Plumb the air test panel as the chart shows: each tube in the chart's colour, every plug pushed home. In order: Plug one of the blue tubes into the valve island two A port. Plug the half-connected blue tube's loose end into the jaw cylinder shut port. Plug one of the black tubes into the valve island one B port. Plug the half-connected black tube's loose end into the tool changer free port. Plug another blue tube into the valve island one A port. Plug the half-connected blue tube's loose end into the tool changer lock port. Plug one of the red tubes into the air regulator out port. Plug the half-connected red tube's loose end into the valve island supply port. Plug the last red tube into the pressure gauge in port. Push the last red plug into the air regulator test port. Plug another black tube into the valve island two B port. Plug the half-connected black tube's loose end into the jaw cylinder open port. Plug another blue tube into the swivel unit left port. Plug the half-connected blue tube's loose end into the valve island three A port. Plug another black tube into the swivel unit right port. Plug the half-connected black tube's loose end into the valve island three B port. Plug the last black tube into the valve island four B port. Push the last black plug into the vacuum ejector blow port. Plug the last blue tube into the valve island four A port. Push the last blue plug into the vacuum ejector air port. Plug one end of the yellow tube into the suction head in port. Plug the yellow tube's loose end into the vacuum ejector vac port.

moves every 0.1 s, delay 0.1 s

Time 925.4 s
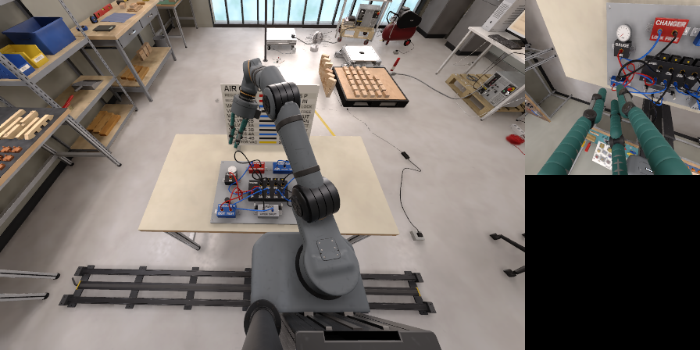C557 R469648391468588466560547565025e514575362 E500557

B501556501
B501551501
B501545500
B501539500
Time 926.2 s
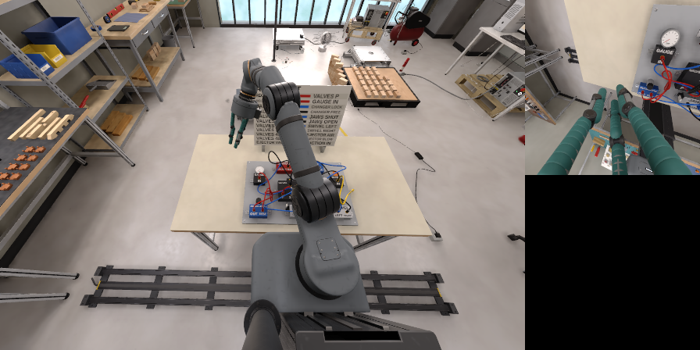C557 R469649390469588466560547565025e514575361 E500557

hold
hold
R502500500
R506500499501500499500
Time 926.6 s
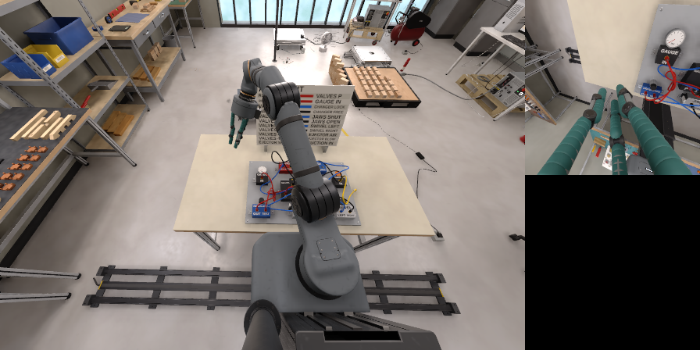C557 R469648391468588466560547565025e514575362 E500557

R512500498502501498500
R524500496503501497500
R536500494504501496500
R546501493505502495500
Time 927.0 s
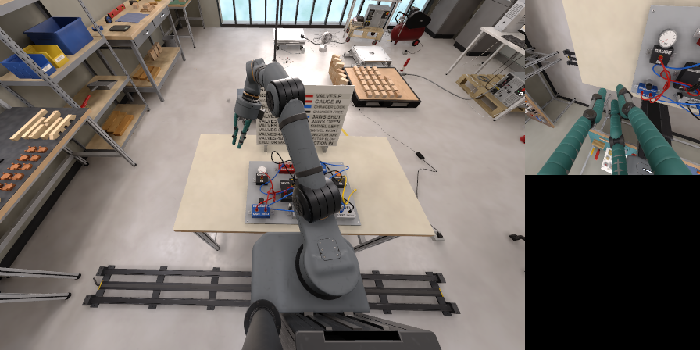C557 R475649390470590468561543566025e518570359 E500557

R551501492505503494500
R553501491506502494500
R553501490506502493500
R553501490505502493500
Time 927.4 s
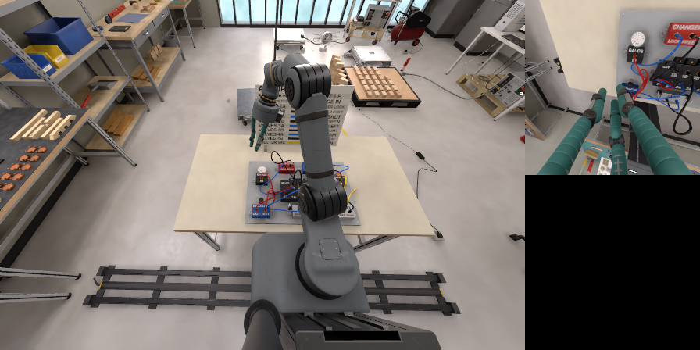C557 R498649386477595479567531567025e532555348 E500557

R553501491505502493500
R554501492506502493500
R553501491506502493500
R553502491505503493500
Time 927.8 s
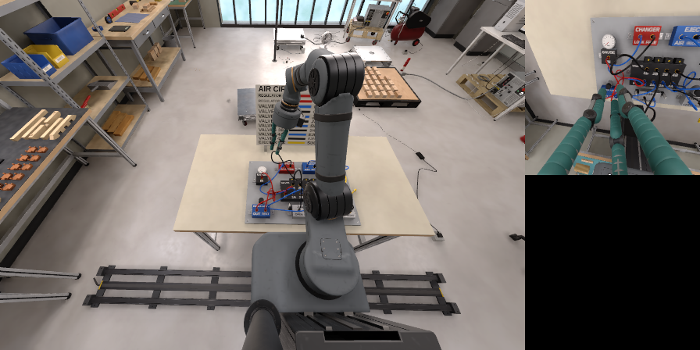C557 R519650383484598488572520567025e540549341 E500557

R553502491505503493500
R553502491506502493500
R552501492506502493500e522492480
R552501491505503493500
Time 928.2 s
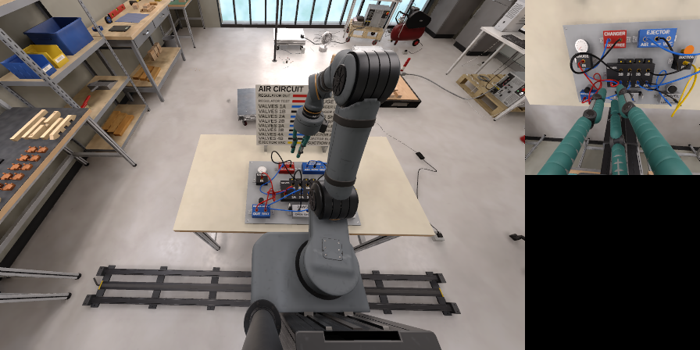C557 R542651379493600497576507565025e549544332 E500557

R553501491505503494500
R553502492506502494500
R553502492506502493500
R553502491506503493500
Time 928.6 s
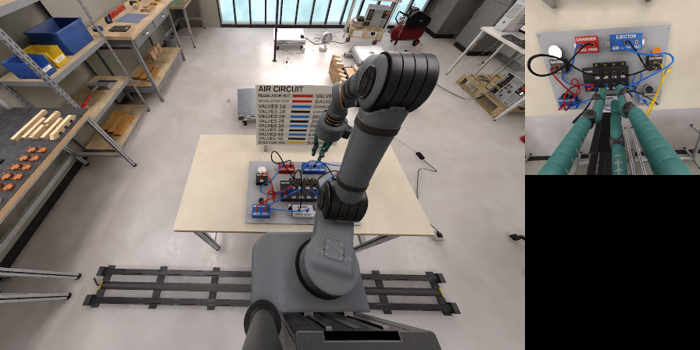C557 R565651376502600506578494562025e558542324 E500557

R552502491506503493500
R553502491506502493500
R552501492506502493500
R553501492506503493500
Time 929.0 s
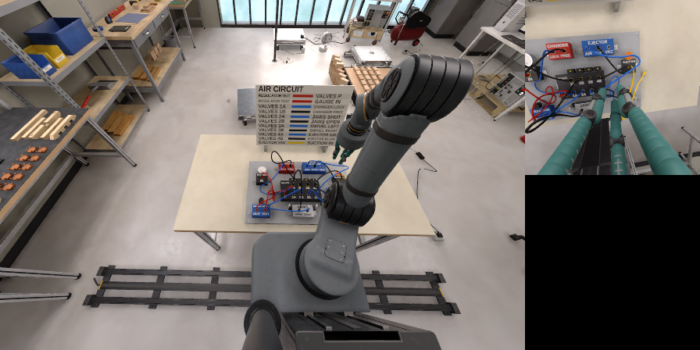C557 R588652372512598515579481558025e566541318 E500557

R553502491506503494500
R553502491506503494500
R553502491506503493500
R552502491506503493500
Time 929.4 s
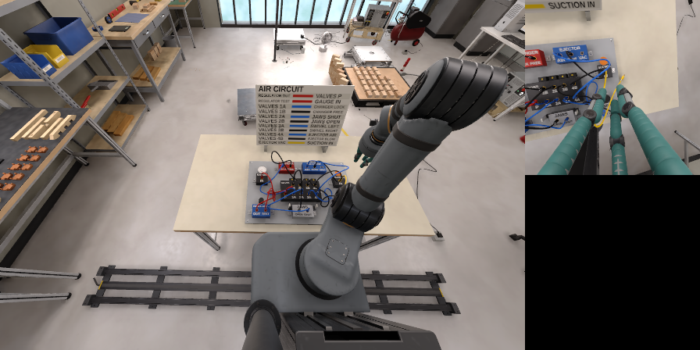C557 R614653368522594525579468552025e577542314 E500557

R551502492506503493500
R548506493506502494500
R542512493505502495500
R531522495504502496500
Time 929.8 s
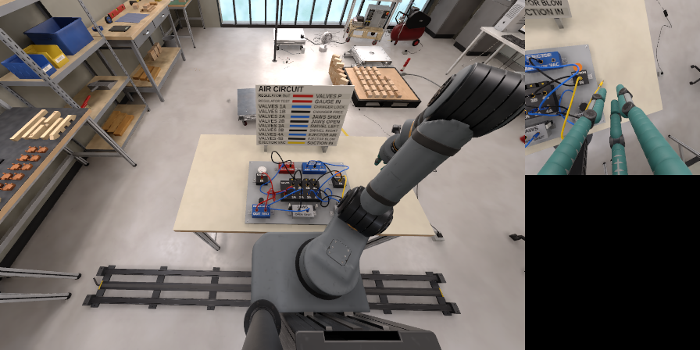C557 R633655365531590531578458546025e586543313 E500557

R520531498503501497500
R508540500
R502546500e520530529
R500549500
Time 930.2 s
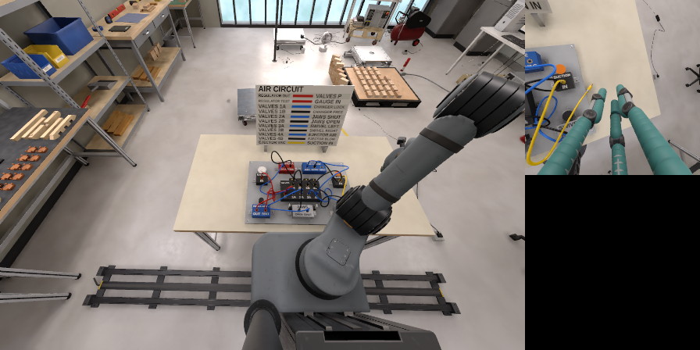C557 R643668363534588534577453543025e598551321 E500557

R498549500
R499549499
R499549500
R498546501
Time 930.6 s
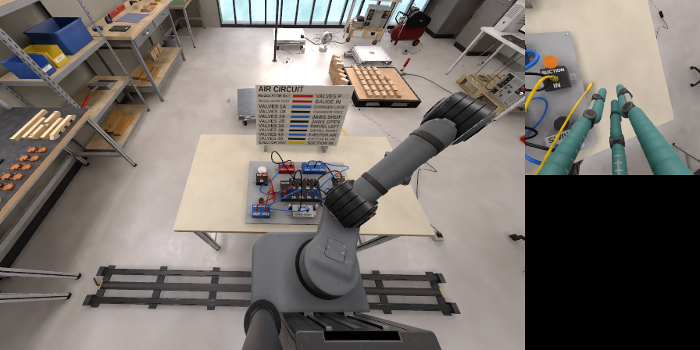C557 R644692363534587534577453543025e611572332 E500557

R498542501
R498534500
R498527500
R499518500
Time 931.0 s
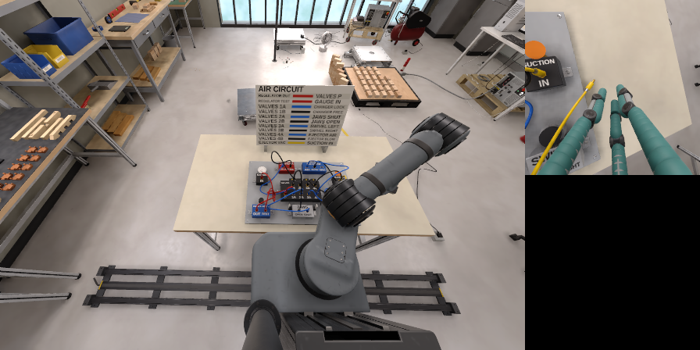C557 R643707363535587534577453543025e615584336 E500557

R499511500
R499505500
hold
hold
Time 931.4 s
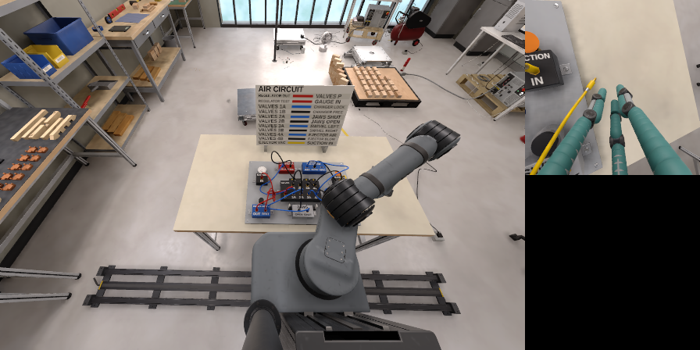C557 R643713363535587534577453543025e617589337 E500557

hold
hold
hold
R499500501
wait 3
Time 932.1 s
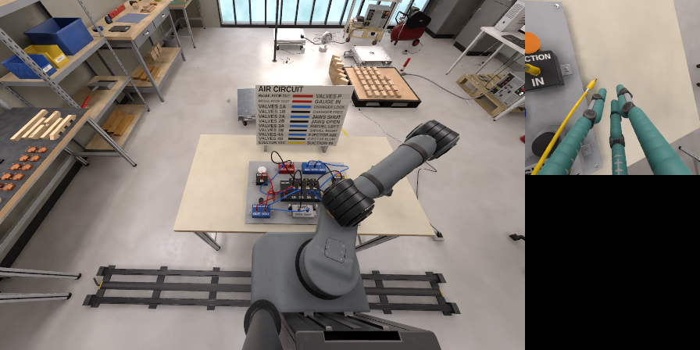C557 R643713363535587534577453543025e617589337 E500557

R499500502
R497500505500499499500
R494501509501497499500
R492501512501496499500
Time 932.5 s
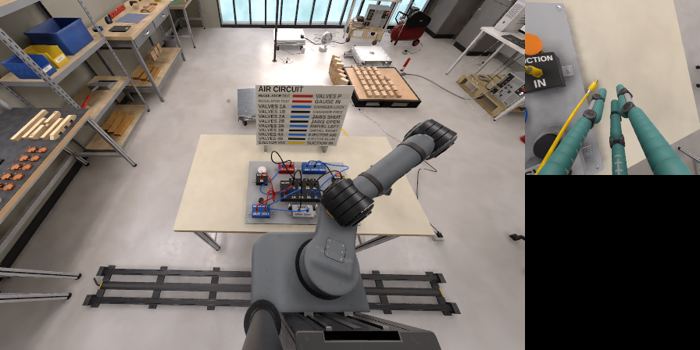C557 R642713365535587535576452544025e616589338 E500557

R491502514501496498500
R490503513501496498500
R491506510501496499500
R492508506
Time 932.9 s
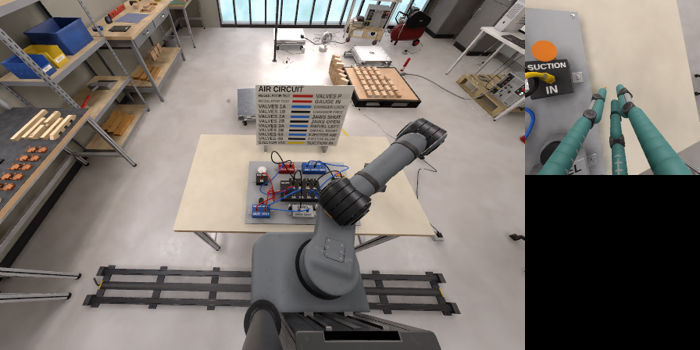C557 R638714370535586538572450548025e613591341 E500557

R495510502
R496512499
R498509499
R499506499
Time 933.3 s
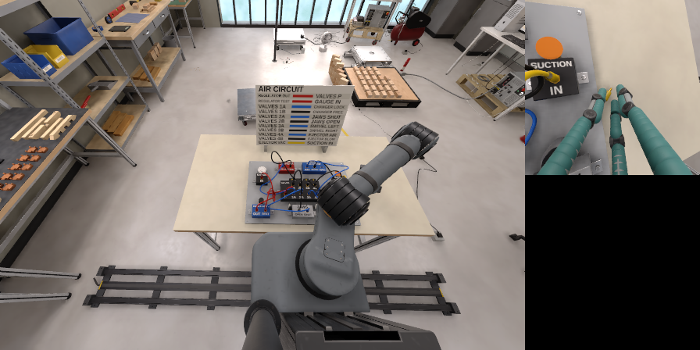C557 R636719371534586539571450549025e613596343 E500557

hold
hold
hold
R499502499
R498504499
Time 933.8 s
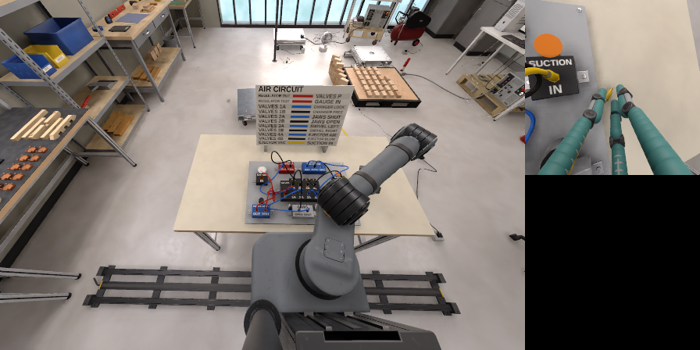C557 R636720371534586539571449549025e613597343 E500557

R498506499
R498506499499500501500
R499505500
R500504500
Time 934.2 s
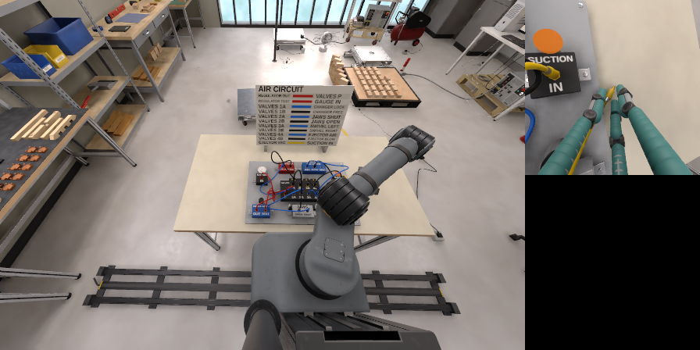C557 R635722371533586538572450549025e613600344 E500557

hold
hold
R499500500500500500475
R499500500
